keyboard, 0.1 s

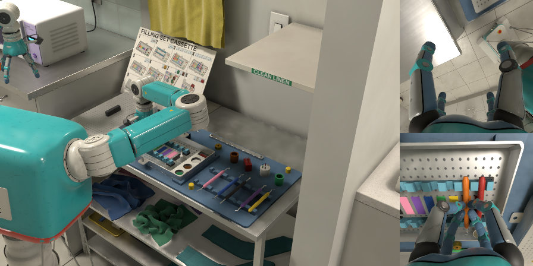R -199 1004 1507, -1 100 0, -8 0 100, 10, tips 0 -11 122, 12 0 123, 0 12 123, -12 0 123. L -650 779 1601, 0 100 0, 94 0 -35, 126, tips 0 73 123, 73 0 123, 0 -73 123, -73 0 123. Base. Camera 1789, 0 55 84, 100 0 0

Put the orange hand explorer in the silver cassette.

R> z3 thumb 0 -6 2 index 9 0 3 middle 0 9 3 ring -9 0 3
